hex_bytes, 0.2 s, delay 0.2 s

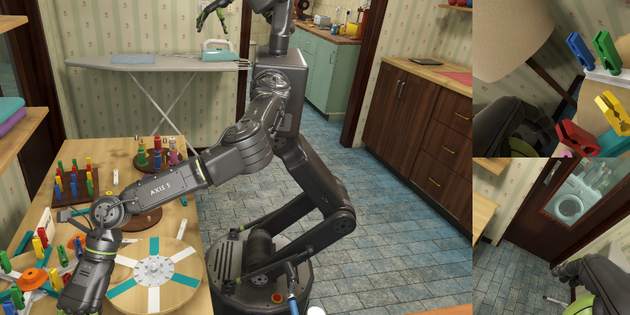R -92 230 1547, 0 100 0, -100 0 6, 96, tips 15 -12 123, 21 106 124, 4 106 125, -13 107 122, -28 104 102. L -265 614 420, 0 100 0, 30 0 95, 31, tips 15 -24 124, 23 -70 125, 7 -70 125, -10 -41 66, -21 -39 60. Base. Camera 1437, 3 49 87, 100 -5 0

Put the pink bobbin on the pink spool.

80380580080080080000080080080080080080080080080080080080080080080080480288D800800800D4C801802800800840800800800800800800800800800800800800800
